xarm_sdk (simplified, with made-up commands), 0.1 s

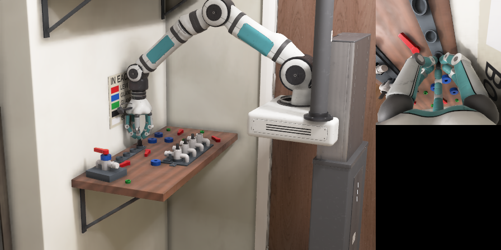R 687 40 60, 0 -1 -100, 39 -92 1, 18, tips 0 -16 146, 17 -5 147, 10 14 147, -11 15 146, -17 -6 146. Base. Camera -485 1873 666, 45 -86 -25, -89 -46 0
arm.set_servo_cartesian([686.9, 39.9, 59.9, 179.6, 0.1, 23.2])
arm.set_gripper_position(97)
arm.move_thumb(0.0, -16.0, 146.2)
arm.move_index(16.6, -5.4, 146.8)
arm.move_middle(10.1, 13.8, 146.8)
arm.move_ring(-10.6, 14.7, 146.3)
arm.move_little(-17.2, -5.6, 146.4)
base.move(0.0, 0.0, 0.0)

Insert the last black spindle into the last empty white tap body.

arm.set_servo_cartesian([687.0, 39.8, 59.9, 179.6, 0.1, 23.2])
arm.set_gripper_position(57)
arm.move_thumb(0.0, -12.2, 146.7)
arm.move_index(11.6, -3.4, 146.8)
arm.move_middle(7.2, 9.8, 146.8)
arm.move_ring(-7.9, 11.2, 146.3)
arm.move_little(-13.3, -4.6, 146.9)
base.move(-0.1, 0.1, 0.0)
